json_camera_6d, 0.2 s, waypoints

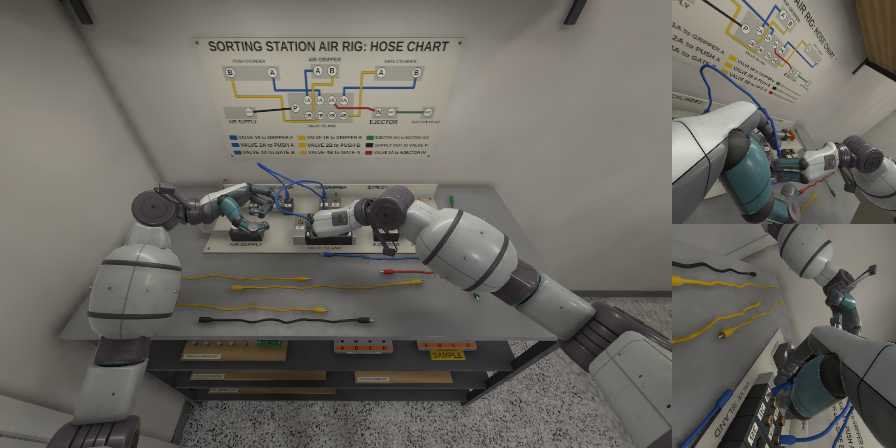R -38 18 772, -25 13 96, -97 4 -25, 0, tips 20 50 152, 33 74 155, 9 64 153. L -153 -18 654, 90 44 1, -32 66 -68, 37, tips 23 -20 140, 22 -100 142, 9 -54 93. Base. Head 0 45. Camera 665, 0 -71 -71
{"right": {"position": [-0.038, 0.018, 0.772], "rotation": [0.069, 0.991, -0.117, -0.967, 0.038, -0.253], "gripper": 0.000, "thumb": [0.020, 0.050, 0.152], "index": [0.033, 0.074, 0.155], "middle": [0.009, 0.064, 0.153]}, "left": {"position": [-0.153, -0.018, 0.654], "rotation": [0.309, -0.604, -0.734, -0.316, 0.663, -0.678], "gripper": 0.037, "thumb": [0.023, -0.020, 0.140], "index": [0.022, -0.100, 0.142], "middle": [0.009, -0.054, 0.093]}, "base": [0.000, 0.000, 0.000], "head": [-0.001, 0.785]}

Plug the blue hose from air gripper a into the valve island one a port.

{"right": {"position": [-0.042, 0.010, 0.774], "rotation": [-0.076, 0.982, -0.170, -0.982, -0.103, -0.157], "gripper": 0.000, "thumb": [0.024, 0.070, 0.144], "index": [0.031, 0.059, 0.150], "middle": [0.008, 0.057, 0.150]}, "left": {"position": [-0.203, 0.012, 0.653], "rotation": [0.434, -0.558, -0.707, -0.288, 0.658, -0.696], "gripper": 0.035, "thumb": [0.023, -0.019, 0.140], "index": [0.023, -0.097, 0.141], "middle": [0.009, -0.054, 0.093]}, "base": [0.000, 0.000, 0.000], "head": [0.000, 0.785]}
